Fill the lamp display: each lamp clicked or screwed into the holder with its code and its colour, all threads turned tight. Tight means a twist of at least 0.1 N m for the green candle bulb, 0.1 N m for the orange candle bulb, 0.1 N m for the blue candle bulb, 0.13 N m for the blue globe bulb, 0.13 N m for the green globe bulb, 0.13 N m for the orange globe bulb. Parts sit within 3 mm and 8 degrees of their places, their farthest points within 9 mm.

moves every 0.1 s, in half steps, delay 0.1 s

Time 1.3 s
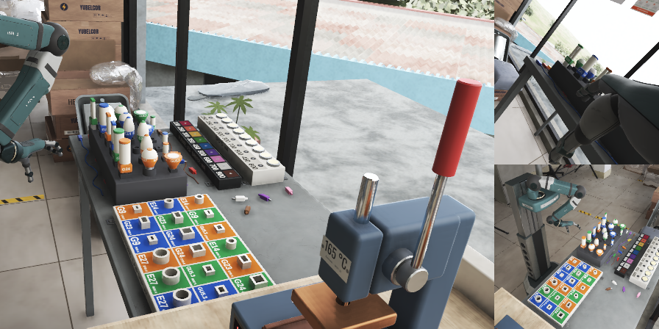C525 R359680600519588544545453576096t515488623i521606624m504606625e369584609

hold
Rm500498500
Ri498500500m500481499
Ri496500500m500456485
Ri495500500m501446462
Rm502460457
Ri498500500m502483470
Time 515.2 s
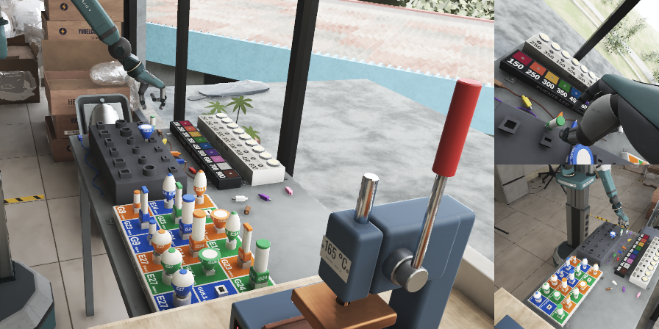C525 R430651679500600500597500523027t515518624i515576625m507544574e345533654

R500514500t500503500i500497500
R499528503t500505500i500496500
R500538504
R501540502t500504500i500496500
R500532500t500503500
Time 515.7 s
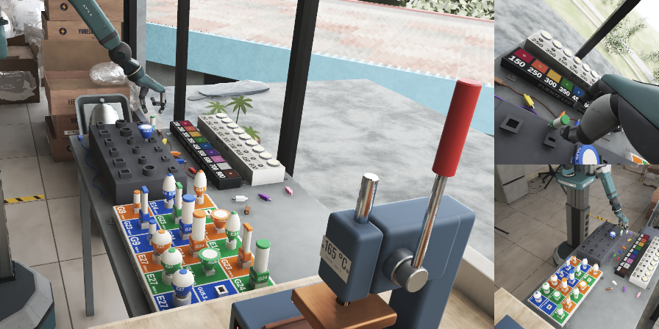C525 R430657679500600500597500523021t515522624i515572625m507544574e347539655

R497522499t500499500i500500501
Rt500508499i501493499m500500499
R500502500t500502500i500498500m500500501
R500500500t501511498i502488498m500500499
Rt500499500i500500501m500500501
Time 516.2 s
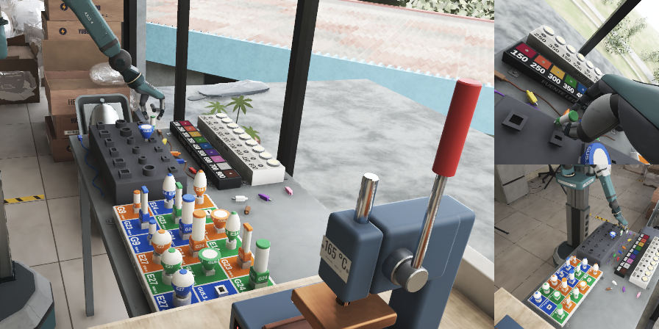C525 R430661679500600500597500523013t515527624i515567625m507544574e348541655

Rt500502501i500498501
Ri499498501
Rt500503501i500495500
Rt499505500i500494500
Rt499503500
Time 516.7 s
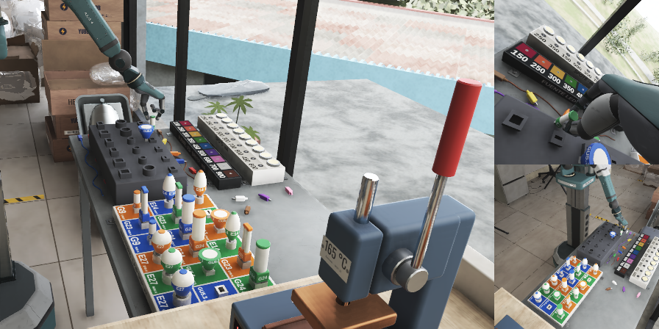C525 R430661679500600500597500523007t515530625i516561626m507544574e348541655

Rt501505498i501495498m500500499
Rt502510497i502490496m500500497
Rt502514496i502488495
R500498500t501513496m500500497
R500488500m500500497
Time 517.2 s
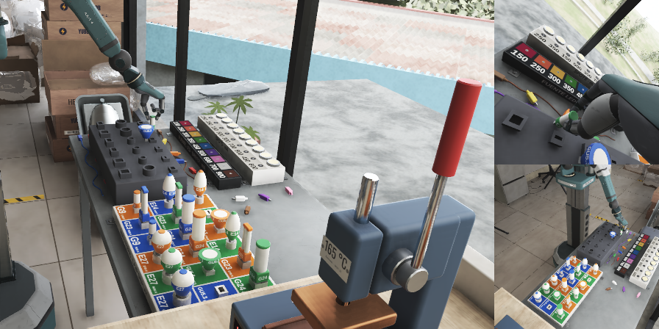C525 R430661679500600500597500523005t515532624i516559625m507544572e348541655

R500476500i502488496m500500497
R498458501m500500497
R498442505500498500500
R495438516498496501500m500500497
R490442531498494501500
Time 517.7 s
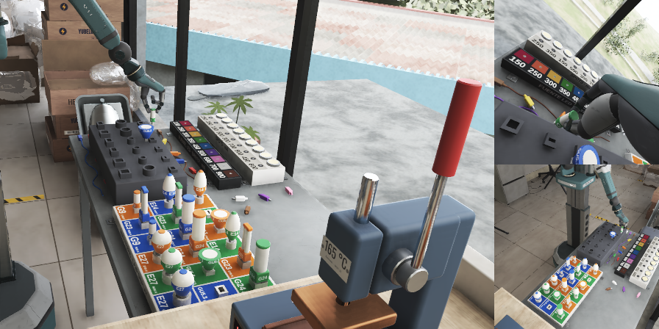C525 R430651680500600500597500524005t515532624i516560625m507544567e345532655

R486456549500492500500t502512496m500500497
R485474563500490500500
R484488573500488500500m500501498
R481496577500486500500
R484500562500488500500
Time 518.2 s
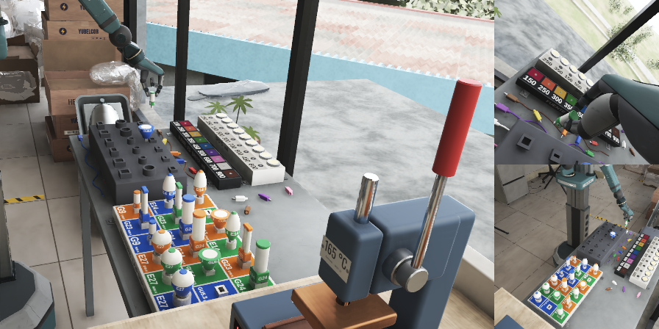C525 R426643695500600500594500533005t515532624i516560625m507545564e341528662

R489500543
R494498522501498502500
hold
hold
hold
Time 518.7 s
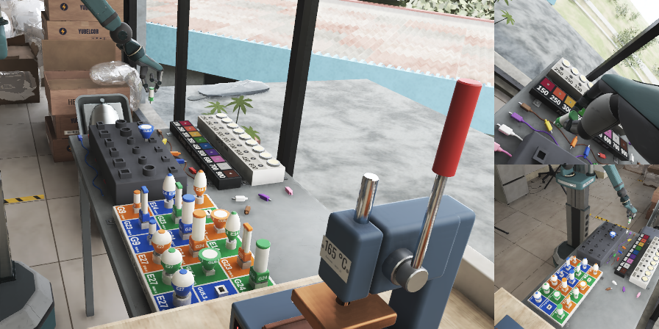C525 R424643703500600500593500537006t515532624i516560625m507545563e340529665

R500500500 B502500500
B506500500
B513500500
B521500500
B529500500
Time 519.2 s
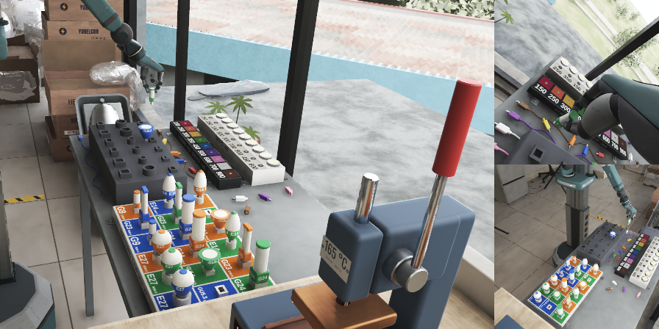C525 R426643698500600500593500537006t515532624i516560625m507545563e342529660

B535500499
B541500499
B548500499
B553500500
B557500499
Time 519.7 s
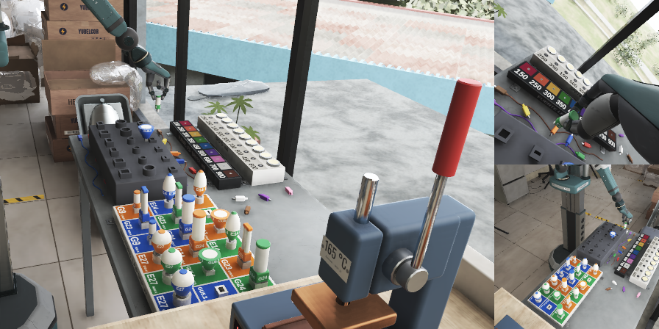C525 R437643677500600500593500537006t515532624i516560625m507545563e352529639

B561500499
B565500499
B568500499
B571500499
B572500499
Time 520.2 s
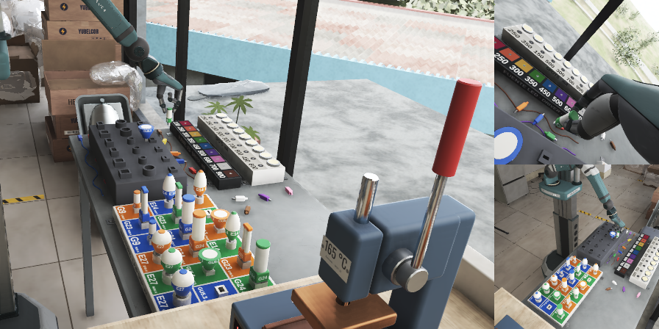C525 R452643644500600500593500537006t515532624i516560625m507545563e368529606

B573500499
B572500499
B572500499
B570500499
B569500499
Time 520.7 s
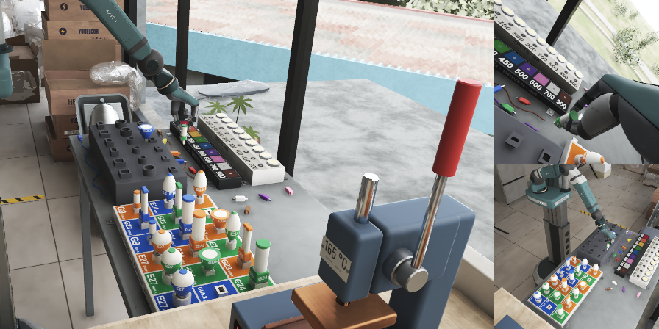C525 R469643608500600500593500537006t515532624i516560625m507545563e384529571

B565500499
B561500499
Rt503512497m500500499 B556500500
B552500500
B547500499
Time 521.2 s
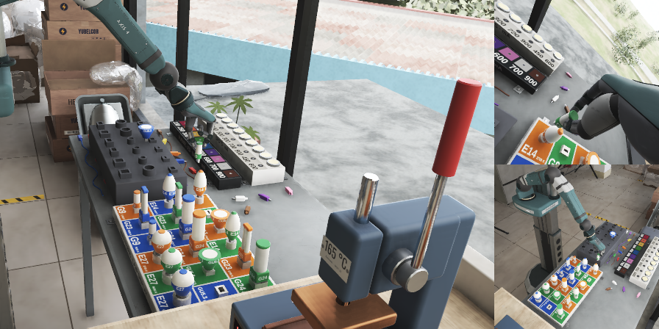C525 R482643579500600500593500536006t516532624i516559625m507545563e398529541

B541500499
B534500500
B528500500
B520500500
B513500500
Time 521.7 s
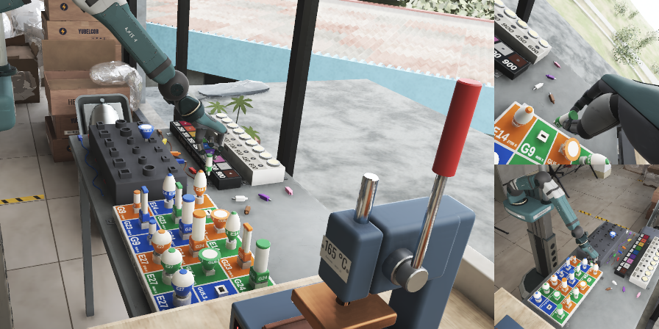C525 R490643562500600500593500536006t517532624i516559625m507545562e405529525

B506500500
hold
hold
hold
hold
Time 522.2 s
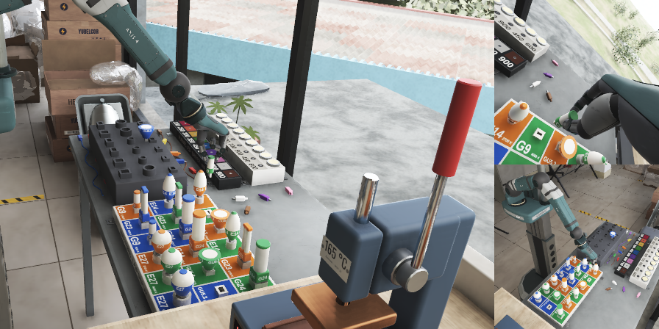C525 R490643561500600500593500536006t517532624i516559625m507545562e406529524

R503524496
R504550495
R505576493500502500500
R505590493t501513496
R502586495
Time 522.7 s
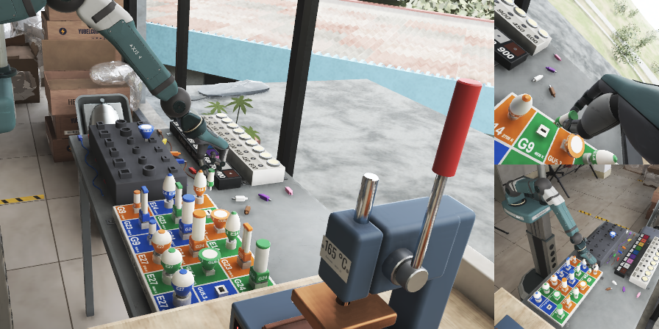C525 R492658560499600500594501535006t517532624i516560625m507545562e410540525

R501568497
R500548500
R500530500
R499514498
hold
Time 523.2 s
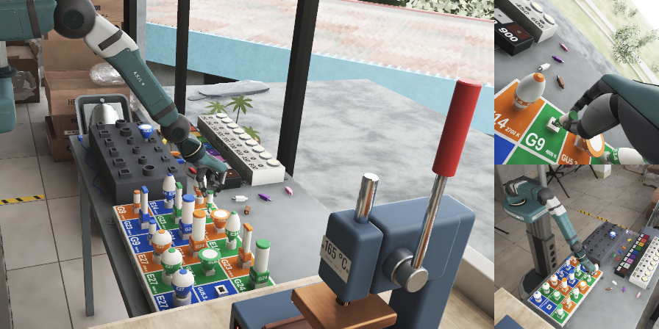C525 R492670560499600500594501535006t516532624i516560625m507545562e412550526

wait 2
R500500500
R501500502
R499502503
R499504503
R500508500
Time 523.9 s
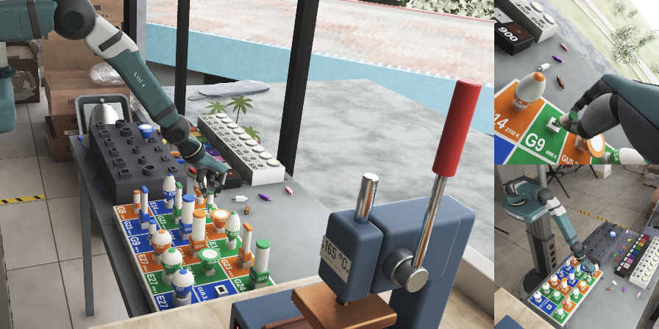C525 R492670560500600500594500535006t516532624i516560625m507545562e412551526

R500510500
R500512500
R500510500
R500508500
R500510500
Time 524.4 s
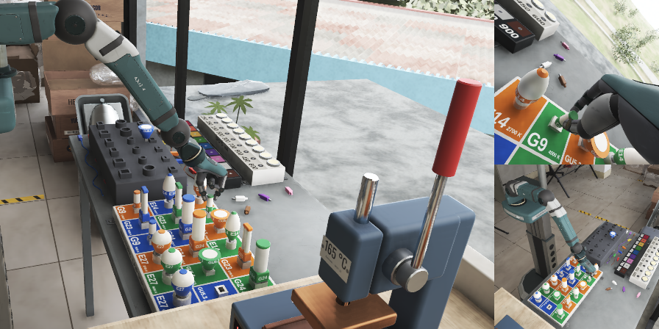C525 R492673560499600500594501535006t516532624i516560625m507545562e413553526

R497510499
R497508499
R500500500t500512496
hold
hold
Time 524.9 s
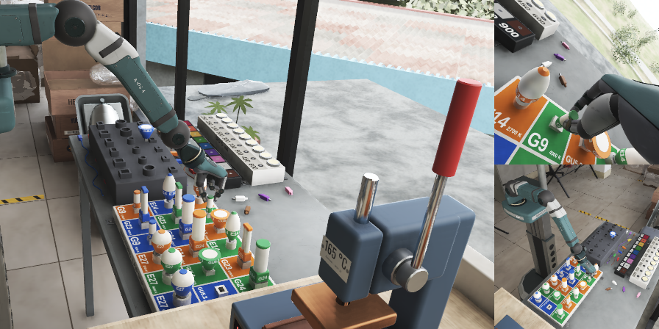C525 R492673560500600500594500535006t516532624i516560625m507545562e413554526

hold
hold
hold
R497506499t501515496i502486495
R497510499t502516495i503484494
R499514498t502517495
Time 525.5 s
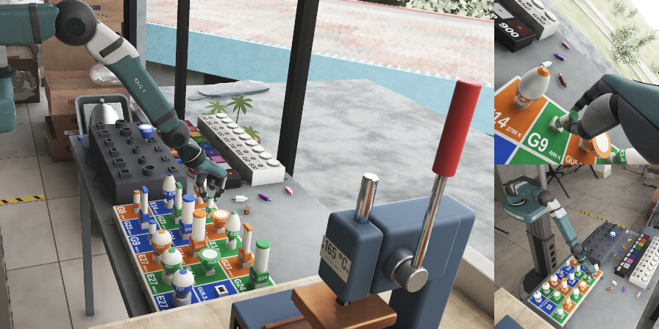C525 R492674560500600500594500535005t515532624i516559625m507545562e413554526

R499518498500500500500
R497522499
R498524501
R500524500
hold
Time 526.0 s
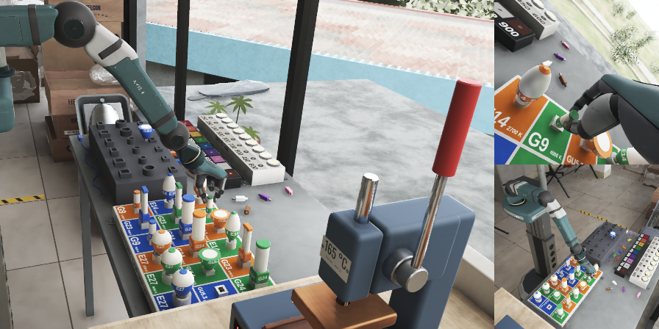C525 R492674560501600500594499535005t516532624i517559625m507545562e413555526

hold
R498510501
R498498501
R500498500
hold
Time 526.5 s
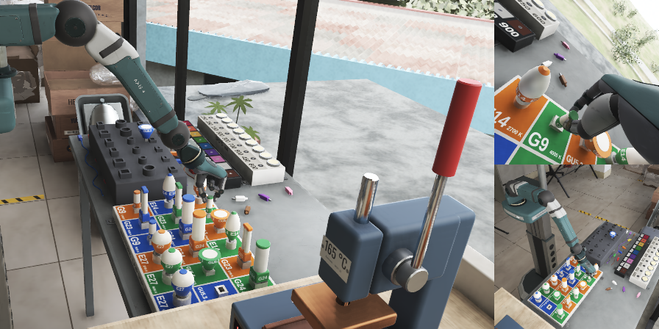C525 R492674560500600500594500535005t516532624i517559625m507545562e413554526

hold
R500498500
R500496500
hold
hold
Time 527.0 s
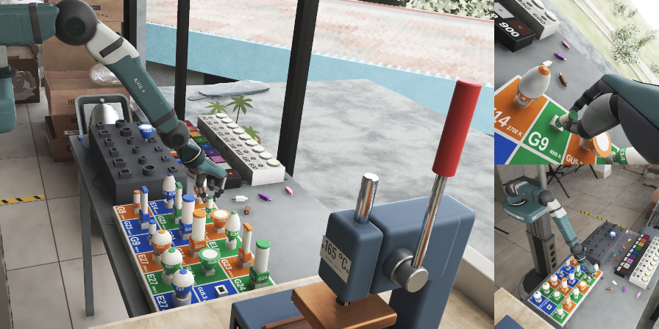C525 R492674560500600500594500535005t516532624i517559625m507545562e413554526

Rt500509498i500491498
R501498502t500499500i500499500
R501496502t500498500i500502500
R500492500t500497500i500504500
R499476498t500491500i500511500m500500502
R497458499t500477499i499522500m500499506
R494438494t500480500i499521500m499500507
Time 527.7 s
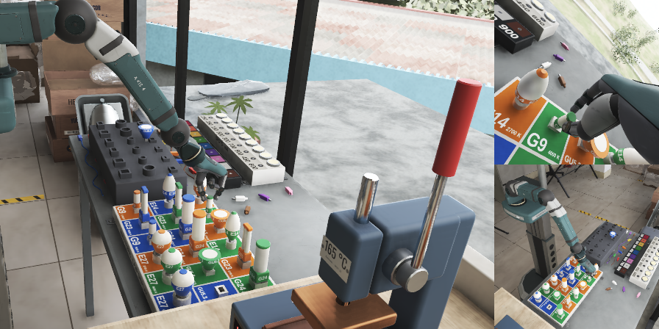C525 R492670560500600500594500535018t515524625i517568626m507545564e412549526

R489426485500502500500t500488500m499500506
R484430472500504500500m500500505
R476444461500506500500m500499504
R468462447500506500500m500499503
R463476438498508501500
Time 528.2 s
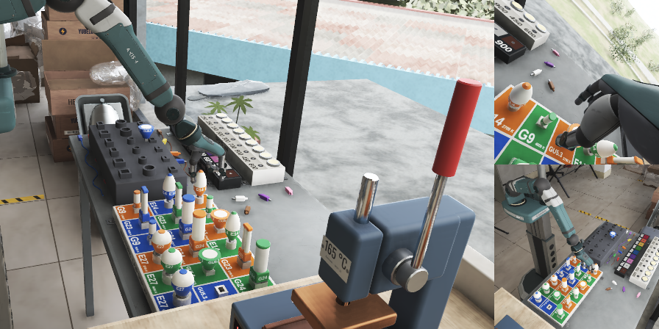C525 R488653553501600500595499532042t515507625i516585626m506544573e408531521

R469488444499508503500
R477496458500506500500
R487500477
hold
hold
